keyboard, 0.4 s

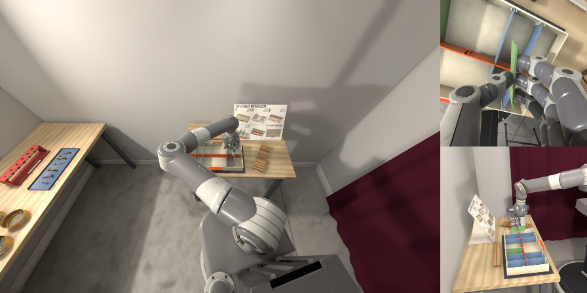R 81 856 652, 9 99 12, 94 -12 32, 0, tips 0 -11 176, 30 9 178, 0 10 178, -30 10 178. Base. Camera 981, 0 79 61, 100 0 0

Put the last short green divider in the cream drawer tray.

> a64 f8 w32 i1 e14
